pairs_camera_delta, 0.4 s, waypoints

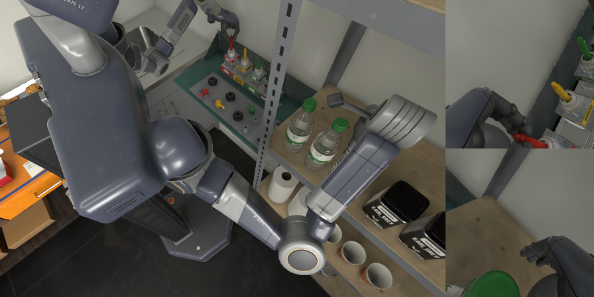R 348 -32 580, 6 49 87, 58 -73 36, 96, tips 15 -12 123, 21 106 124, 4 106 125, -13 107 122, -28 104 102. L 38 -502 1012, 9 43 90, -97 24 -1, 3, tips 15 -36 125, 24 -54 125, 7 -53 126, -10 -43 56, -22 -42 51. Base. Camera 1744, -7 -48 -87

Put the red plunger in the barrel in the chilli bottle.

R: position x=+0 y=+1 z=+0 rotation rx=+0.1 ry=+0.3 rz=+0.4 | L: position x=+1 y=+5 z=+9 rotation rx=-0.3 ry=+0.0 rz=+0.1 grip=-3 thumb thumb_x=-2 thumb_y=-9 thumb_z=-3 index index_x=-1 index_y=+3 index_z=-1 middle middle_x=-1 middle_y=+7 middle_z=-3 ring ring_x=+0 ring_y=+0 ring_z=+0 little little_x=+1 little_y=+1 little_z=+0 | base forward=+0 left=+0 turn_left=+0.0
